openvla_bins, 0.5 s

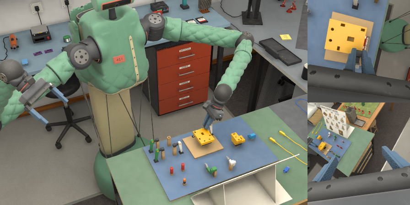R -364 30 1298, 71 68 19, -44 64 -63, 110. L 273 119 1836, -33 81 49, -37 -59 72, 14. Base. Camera 1395, -4 -76 -65

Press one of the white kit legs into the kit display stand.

128 128 128 128 128 128 255 128 133 133 128 128 128 0 128 128 128
